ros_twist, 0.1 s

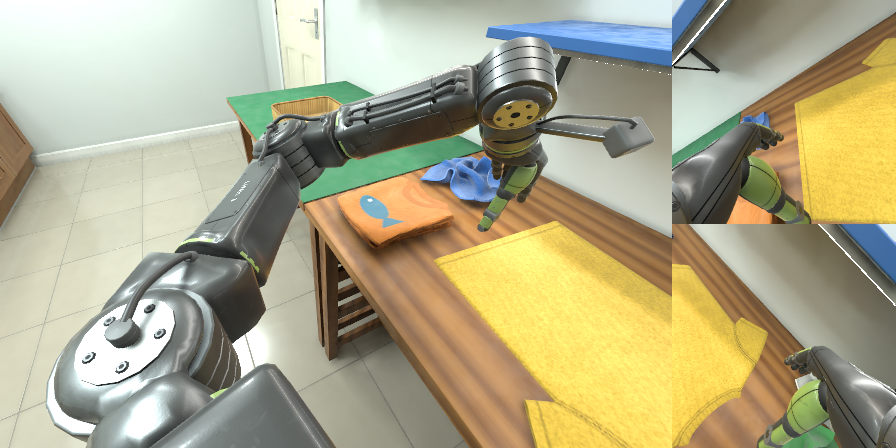R 510 -296 161, 0 0 -100, 100 0 0, 96, tips 15 -12 123, 21 106 124, 4 106 125, -13 107 122, -28 104 102. L 516 162 142, 0 0 -100, -100 0 0, 96, tips 15 12 123, 21 -106 124, 4 -106 125, -13 -107 122, -28 -104 102. Base. Head 49 40. Camera 78 63 417, 50 58 -64, 75 -66 0

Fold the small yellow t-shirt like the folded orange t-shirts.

right_twist: {linear: {x: 0.006, y: -0.016, z: -0.008}, angular: {x: 0.00, y: 0.00, z: 0.00}}
right_gripper: {position: 0.096}
right_thumb: {thumb_x: 0.000, thumb_y: 0.000, thumb_z: 0.000}
right_index: {index_x: 0.000, index_y: 0.000, index_z: 0.000}
right_middle: {middle_x: 0.000, middle_y: 0.000, middle_z: 0.000}
right_ring: {ring_x: 0.000, ring_y: 0.000, ring_z: 0.000}
right_little: {little_x: 0.000, little_y: 0.000, little_z: 0.000}
left_twist: {linear: {x: 0.006, y: -0.015, z: -0.001}, angular: {x: 0.00, y: 0.00, z: 0.00}}
left_gripper: {position: 0.096}
left_thumb: {thumb_x: 0.000, thumb_y: 0.000, thumb_z: 0.000}
left_index: {index_x: 0.000, index_y: 0.000, index_z: 0.000}
left_middle: {middle_x: 0.000, middle_y: 0.000, middle_z: 0.000}
left_ring: {ring_x: 0.000, ring_y: 0.000, ring_z: 0.000}
left_little: {little_x: 0.000, little_y: 0.000, little_z: 0.000}
cmd_vel: {linear: {x: -0.041, y: 0.103}, angular: {z: -0.21}}
head: {pan: 0.00, tilt: 0.00}
